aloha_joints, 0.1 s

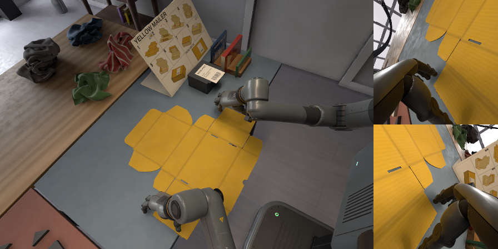R joints 10 27 -24 119 3 -92 18, 527 -234 36, -6 -33 -94, 99 13 -11, 96, tips 17 -13 122, 28 93 126, 6 107 125, -18 107 121. L joints 12 39 -27 120 12 -88 24, 529 253 35, -6 34 -94, -98 16 12, 96, tips 17 13 122, 29 -102 124, 6 -107 124, -18 -107 121. Torso joints 630. Base. Camera 328 303 794, 36 -42 -83, -84 -53 -10
[0.204, 0.685, -0.475, 2.094, 0.204, -1.540, 0.412, 1.00, 0.017, 0.013, 0.122, 0.029, -0.102, 0.124, 0.006, -0.107, 0.124, -0.018, -0.107, 0.121, 0.174, 0.472, -0.419, 2.071, 0.044, -1.603, 0.310, 1.00, 0.017, -0.013, 0.122, 0.028, 0.093, 0.126, 0.006, 0.107, 0.125, -0.018, 0.107, 0.121, 0.630, 0.000, 0.000, 0.000]

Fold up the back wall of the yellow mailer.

[0.202, 0.685, -0.483, 2.084, 0.200, -1.531, 0.415, 1.00, 0.017, 0.013, 0.122, 0.029, -0.105, 0.123, 0.006, -0.107, 0.124, -0.018, -0.108, 0.121, 0.172, 0.470, -0.422, 2.057, 0.040, -1.592, 0.311, 1.00, 0.017, -0.013, 0.122, 0.029, 0.104, 0.124, 0.006, 0.108, 0.125, -0.018, 0.107, 0.121, 0.656, 0.000, 0.000, 0.000]
